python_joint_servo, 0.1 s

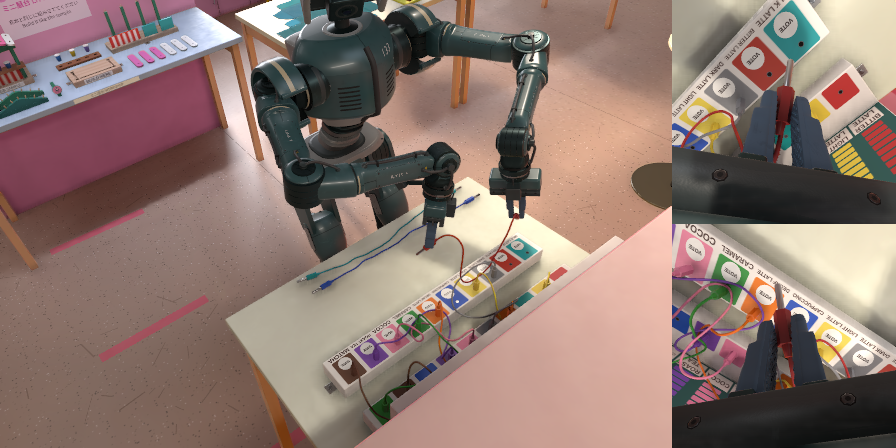R joints 85 24 -92 96 76 -97 29, 468 -102 199, 9 -22 -97, -67 71 -22, 13. L joints 95 24 -105 84 87 -80 6, 532 122 196, 11 11 -99, 81 56 16, 13. Torso joints 434. Base. Camera 1120 -735 1119, -63 37 -68, 58 81 -9
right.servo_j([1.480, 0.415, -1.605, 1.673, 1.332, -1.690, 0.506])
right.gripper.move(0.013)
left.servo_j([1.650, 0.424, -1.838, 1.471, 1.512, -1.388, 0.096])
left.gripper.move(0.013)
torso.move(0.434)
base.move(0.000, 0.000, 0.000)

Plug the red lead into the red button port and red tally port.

right.servo_j([1.466, 0.276, -1.570, 1.544, 1.276, -1.628, 0.572])
right.gripper.move(0.000)
left.servo_j([1.621, 0.452, -1.795, 1.376, 1.500, -1.306, 0.019])
left.gripper.move(0.000)
